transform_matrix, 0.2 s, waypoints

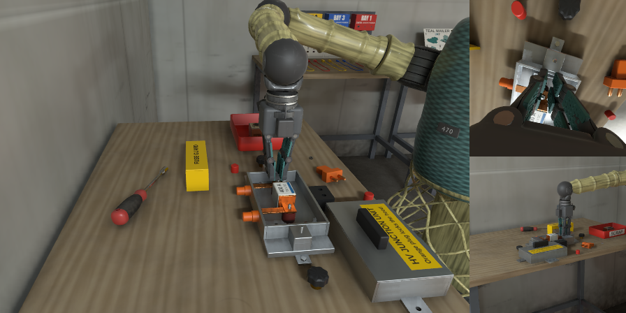R 741 -28 58, 0 1 -100, -95 32 0, 13. Base. Camera 1116 522 409, -40 -80 -44, -90 44 2
matrix: -0.322 -0.947 0.005 0.741 -0.947 0.322 0.008 -0.028 -0.009 -0.002 -1.000 0.058; gripper: 0.013
base: 0.000 0.000 0.000

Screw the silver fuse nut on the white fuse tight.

matrix: -0.320 -0.947 -0.001 0.748 -0.947 0.320 0.006 -0.025 -0.006 0.003 -1.000 0.059
